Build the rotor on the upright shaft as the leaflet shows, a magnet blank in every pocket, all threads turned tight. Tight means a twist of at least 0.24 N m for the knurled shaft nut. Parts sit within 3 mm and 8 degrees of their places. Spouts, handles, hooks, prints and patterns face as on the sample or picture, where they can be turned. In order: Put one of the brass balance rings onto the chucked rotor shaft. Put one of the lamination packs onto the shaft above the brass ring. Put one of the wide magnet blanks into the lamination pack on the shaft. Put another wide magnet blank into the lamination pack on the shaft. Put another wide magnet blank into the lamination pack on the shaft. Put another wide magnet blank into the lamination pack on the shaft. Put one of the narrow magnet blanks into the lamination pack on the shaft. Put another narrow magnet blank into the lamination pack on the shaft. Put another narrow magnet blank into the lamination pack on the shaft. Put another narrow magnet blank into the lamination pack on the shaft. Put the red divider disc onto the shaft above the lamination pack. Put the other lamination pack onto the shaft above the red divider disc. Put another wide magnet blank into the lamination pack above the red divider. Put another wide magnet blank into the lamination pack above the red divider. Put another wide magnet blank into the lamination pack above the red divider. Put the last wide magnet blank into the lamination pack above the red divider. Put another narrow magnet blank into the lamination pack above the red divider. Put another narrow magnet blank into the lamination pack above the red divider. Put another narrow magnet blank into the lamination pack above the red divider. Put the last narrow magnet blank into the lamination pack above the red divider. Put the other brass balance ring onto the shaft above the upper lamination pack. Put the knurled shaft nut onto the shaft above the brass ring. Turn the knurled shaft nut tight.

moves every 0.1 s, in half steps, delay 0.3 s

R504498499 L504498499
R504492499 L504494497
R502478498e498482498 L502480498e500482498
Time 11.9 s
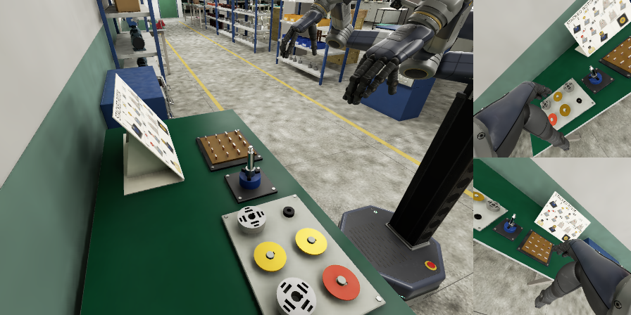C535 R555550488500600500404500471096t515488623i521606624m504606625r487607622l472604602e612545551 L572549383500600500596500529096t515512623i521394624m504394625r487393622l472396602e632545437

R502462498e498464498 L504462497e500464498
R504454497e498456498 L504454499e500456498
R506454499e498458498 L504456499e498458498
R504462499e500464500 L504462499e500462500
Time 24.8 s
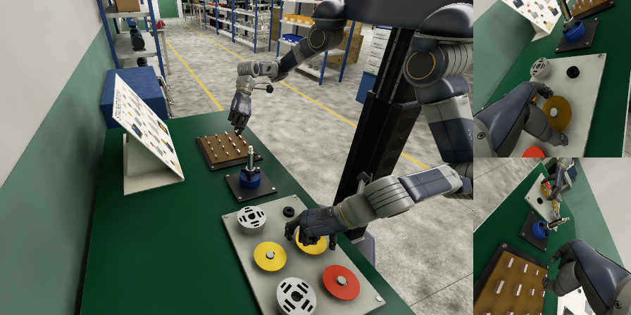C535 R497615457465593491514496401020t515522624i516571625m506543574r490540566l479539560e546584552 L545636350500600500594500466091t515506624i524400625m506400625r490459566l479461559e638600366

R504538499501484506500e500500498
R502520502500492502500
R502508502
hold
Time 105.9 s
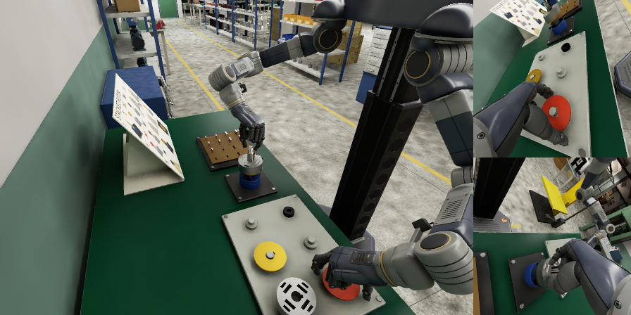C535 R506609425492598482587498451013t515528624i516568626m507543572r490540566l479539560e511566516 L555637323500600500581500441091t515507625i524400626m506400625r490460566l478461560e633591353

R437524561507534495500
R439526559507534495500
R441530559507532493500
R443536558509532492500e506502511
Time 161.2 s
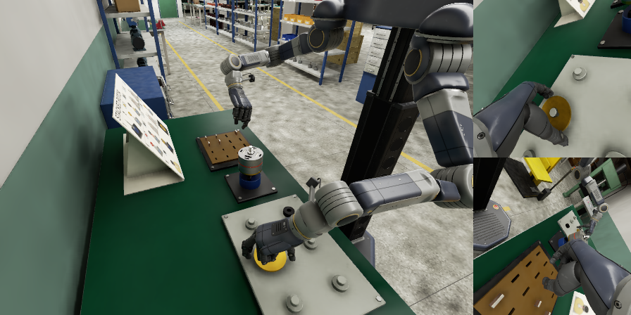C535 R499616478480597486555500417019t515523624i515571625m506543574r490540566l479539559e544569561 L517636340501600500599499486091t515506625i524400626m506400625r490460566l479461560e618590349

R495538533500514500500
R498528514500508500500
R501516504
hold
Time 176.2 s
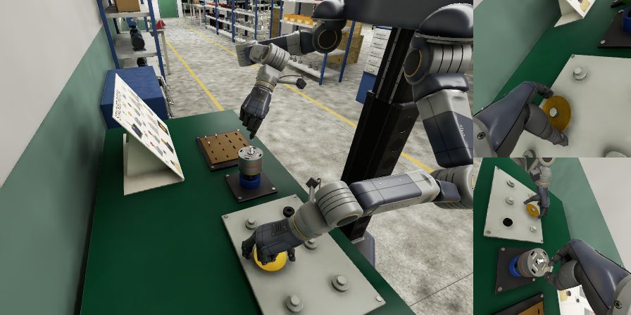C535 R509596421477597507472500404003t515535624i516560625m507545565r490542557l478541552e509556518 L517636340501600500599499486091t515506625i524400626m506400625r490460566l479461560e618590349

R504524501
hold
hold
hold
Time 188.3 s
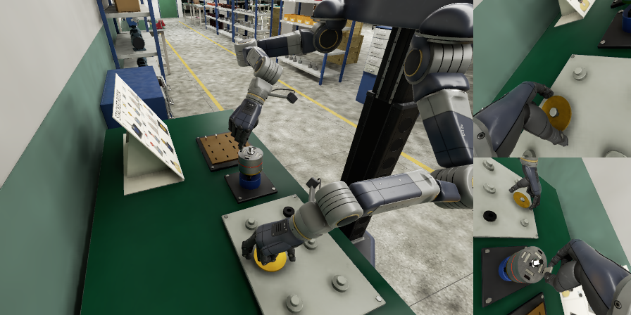C535 R500604417478597510459500409003t515534624i516558625m507545563r490543556l478542551e507554513 L517636340501600500599499486091t515506625i524400626m506400625r490460566l479461560e618590349

Rt501508498i501492497
Rt501507498i501493498
R500498502498500498500t501506498
R498500502496500499500i501493498m500500501
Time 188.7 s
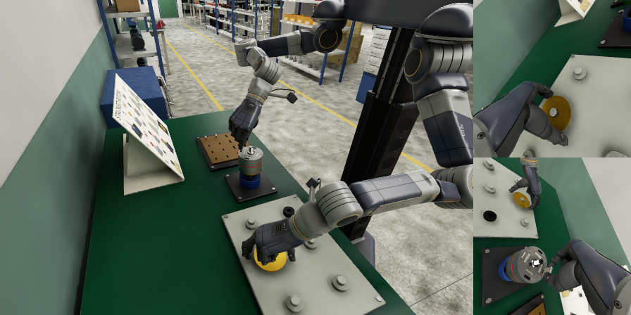C535 R500604417478597510459500409003t515533624i516558625m507545563r490543556l478542551e507554513 L517636340501600500599499486091t515506625i524400626m506400625r490460566l479461560e618590349

R498500502494500499500i501493498l500499501
Rt500508498i501492498
R500500502t501510497i502490496
R500502502m500500499
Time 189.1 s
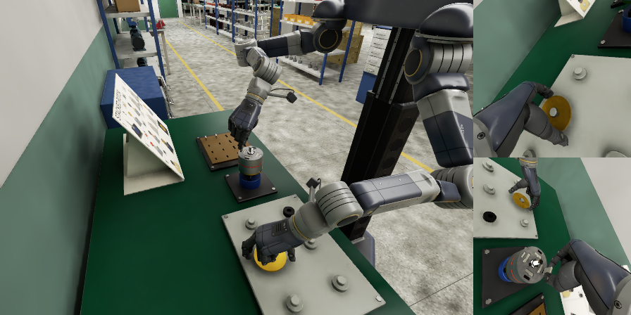C535 R500603417478597509459499409004t515533624i516558626m507545563r490543556l478542551e508555514 L517636340501600500599499486091t515506625i524400626m506400625r490460566l479461560e618590349

R502506502t501509498i501491497l500501499
R502506502t501512496i501489496
R502506502t501514495i502486495
hold
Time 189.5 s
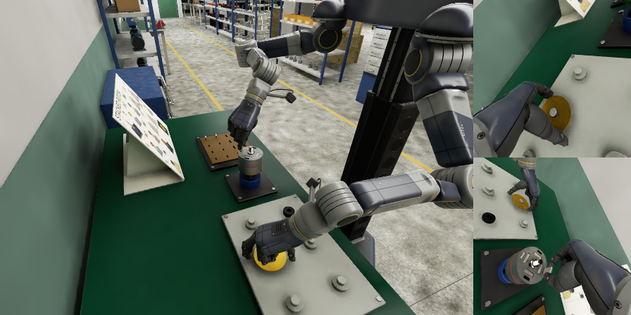C535 R500604417479597507459497409003t515533624i516558625m507545563r490543556l478541552e508556515 L517636340501600500599499486091t515506625i524400626m506400625r490460566l479461560e618590349

R500500502t502513496
Rt502514496
hold
R502500502
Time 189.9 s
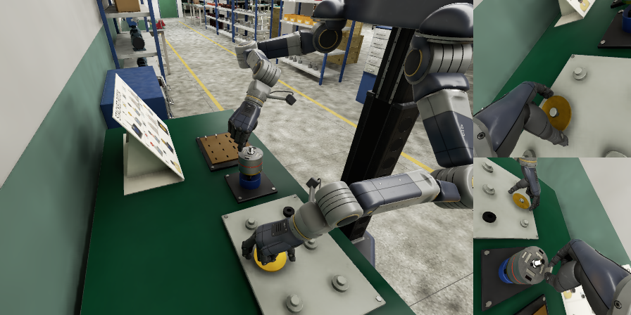C535 R500605417479597507459497409003t515534623i516558625m507545563r490543556l478542551e508557515 L517636340501600500599499486091t515506625i524400626m506400625r490460566l479461560e618590349

R502504502
R502506502t501507498i501493498
Rt500500499i500499500
Rt500498500i500501500
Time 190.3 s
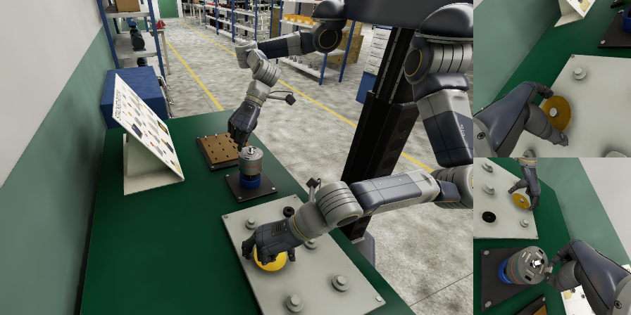C535 R500605417479597507459497409003t515534624i516558625m507545563r490543556l478542551e508557515 L517636340501600500599499486091t515506625i524400626m506400625r490460566l479461560e618590349

Rt500498500i500502500
Rt500497500i499504499
Rt500495500i499507499m500500502r500499502l500499501
Rt500496500i499506500m500497504r500498506l501498505
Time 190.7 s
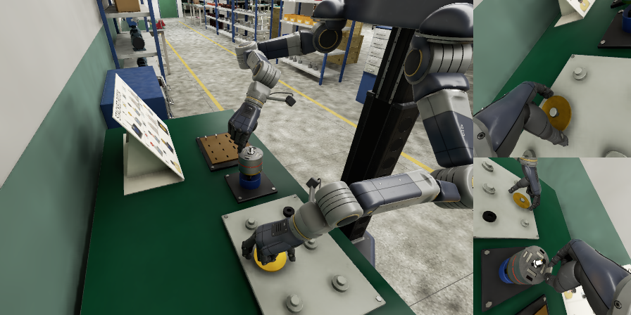C535 R500606416479597507459497409005t515532624i516559626m507545563r490543556l478542551e508557515 L517636340501600500599499486091t515506625i524400626m506400625r490460566l479461560e618590349

Rm500500505r500499504l501499503
Rm500500504r500497504l501499505
Rt500500501m499502505r500498504l500500503
R498490511500498500500m499500506r500499505
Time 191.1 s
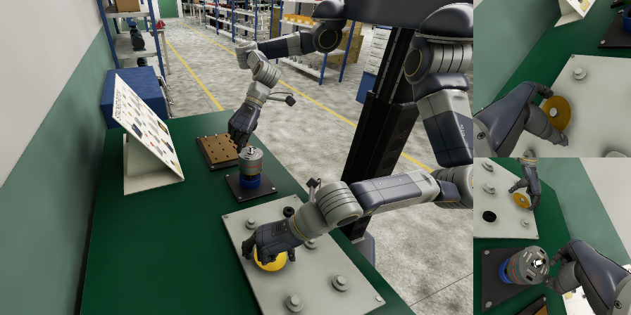C535 R500606416479597507459497409013t515527624i515566625m507544565r490542559l478541553e508557515 L517636340501600500599499486091t515506625i524400626m506400625r490460566l479461560e618590349

R494474525500494500500l500500502
R484474549500486500500m500499503e508474558
R472492578502478500500
R468510597502472500500m500500501l501499501
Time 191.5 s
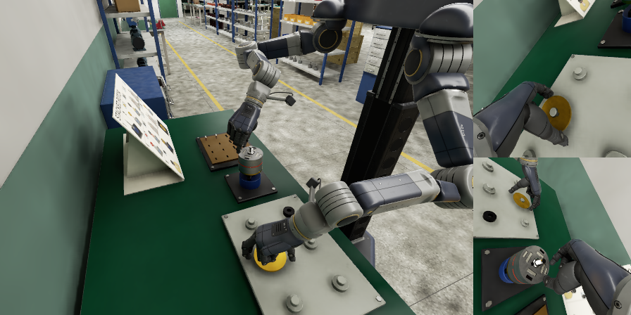C535 R500606417479597507460498409014t515527624i515567625m506544571r490540564l478540557e508557516 L517636340501600500599499486091t515506625i524400626m506400625r490460566l479461560e618590349

R465520603500472500500
R464524601500472500500e552496593
R466526599500470502500e554496580
R464528599500470502500
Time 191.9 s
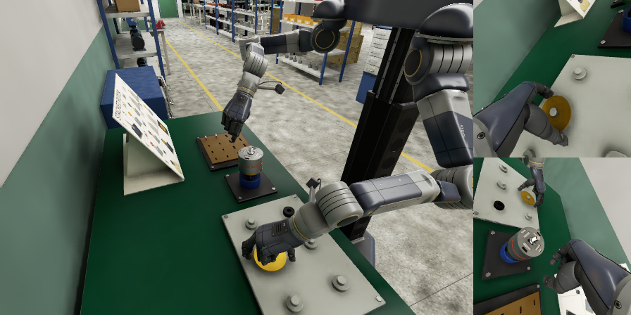C535 R494604432478597505474499404013t515527625i515567625m506543574r490540566l478540559e513553533 L517636340501600500599499486091t515506625i524400626m506400625r490460566l479461560e618590349

R466530597502470500500
R466534597502470502500
R467536595502470502500
R469540592502470502500e529532513
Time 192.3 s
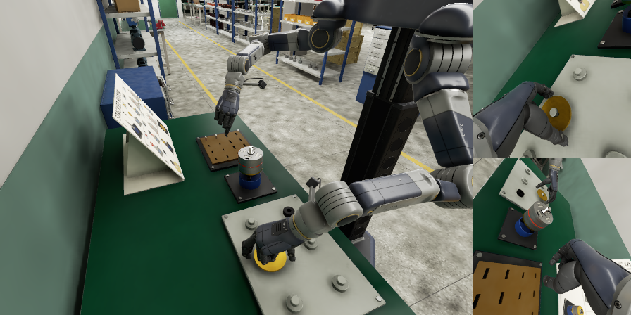C535 R487609451477597500492498400013t515527625i515567625m506543574r490540566l479539559e525554552 L517636340501600500599499486091t515506625i524400626m506400625r490460566l479461560e618590349

R469544590502470502500e517526503
R471546580502472502500e510524496
R478548564500476500500e500520490
R487542541500482500500
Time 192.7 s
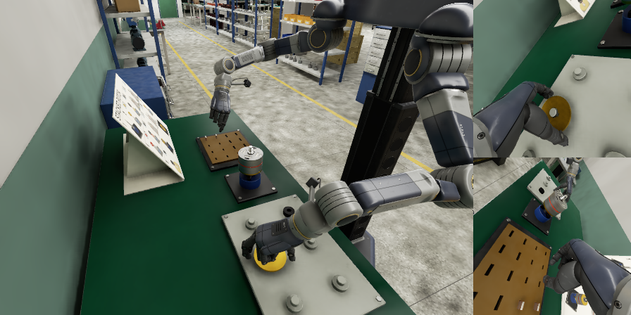C535 R479618474477597495516499401013t515527625i515567625m506543574r490540566l479539559e535561558 L517636340501600500599499486091t515506625i524400626m506400625r490460566l479461560e618590349

R495534521502488502500
R499522508
R500508502
hold
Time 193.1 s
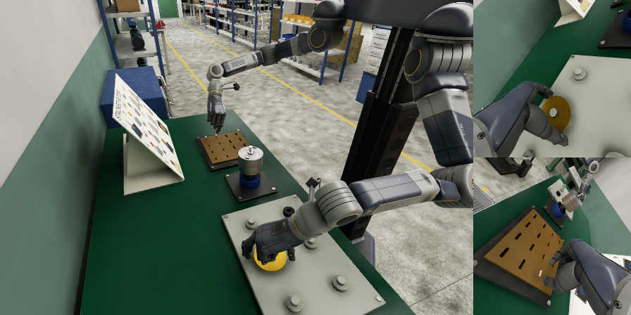C535 R473628488478597491533499406013t515527625i515567625m506543574r490540566l479539559e536566557 L517636340501600500599499486091t515506625i524400626m506400625r490460566l479461560e618590349

hold
hold
hold
hold
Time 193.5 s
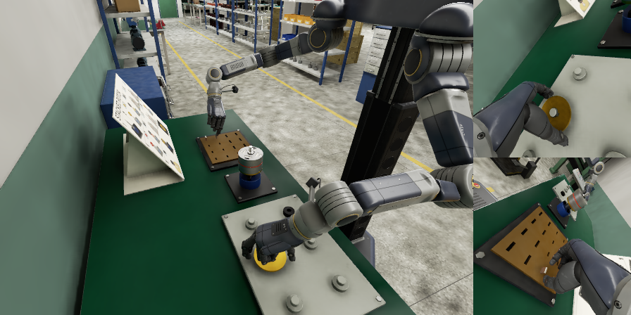C535 R473631489477597492535500406013t515527625i515567625m506543574r490540566l479539559e536567556 L517636340501600500599499486091t515506625i524400626m506400625r490460566l479461560e618590349

R502498498
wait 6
R502514502
R502528502t500505500i500496500
R502526500t500506500i500495500
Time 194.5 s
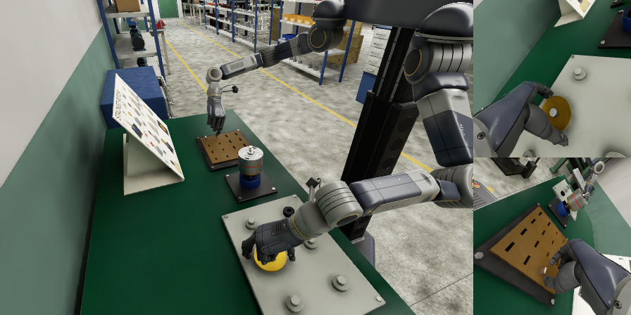C535 R473631488477597492535500406013t515527625i515567625m506543574r490540566l479539559e536567556 L517636340501600500599499486091t515506625i524400626m506400625r490460566l479461560e618590349

R502516500t500506500i501495500
Rt500501500i500498500
R502502502t501506498i501494498m500500499r500500499
Rt501511497i501489497m500500497r500500497l500500498
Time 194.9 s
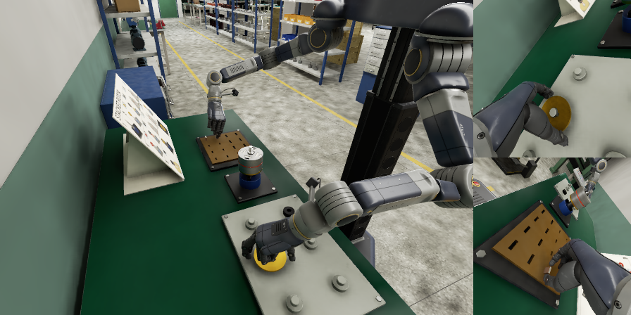C535 R473634488477597492535500406010t515529625i515565626m506543574r490540566l479539559e536570555 L517636340501600500599499486091t515506625i524400626m506400625r490460566l479461560e618590349

Rt501515495i502486495
Rm500500497r500500497l501500497
R502496500m500500497r500500497
R502488500i502487496m500500497r500500497l501501498
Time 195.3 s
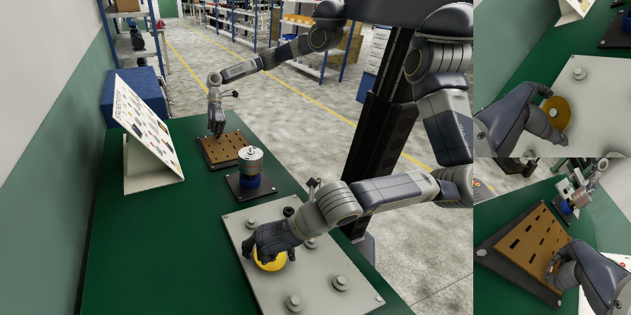C535 R473636488477597492535500406002t515534624i516560625m506543573r490540565l479539559e536570554 L517636340501600500599499486091t515506625i524400626m506400625r490460566l479461560e618590349

R502474500500498500500m500500497r500500497l500500498
R505458495500494500500e489476506
R510444484500490500500t502513496i502486495m500500497r500501497l500500498e485468505
R524438462500482500500e479470497
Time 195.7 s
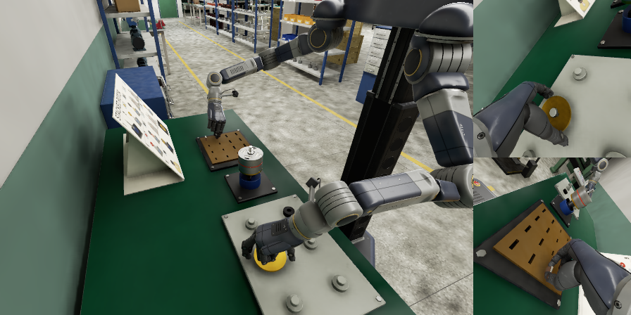C535 R473635488477597492535500406001t515535624i516560625m506544569r490540561l479540556e536570555 L517636340501600500599499486091t515506625i524400626m506400625r490460566l479461560e618590349

R536438437500476500500m500500497r500501498l500501498e474474488
R544446424500474500500e466476479
R547452419500472500500e463478474
R551456416500472500500i502487496m500501498r500501499l500501499e460482466
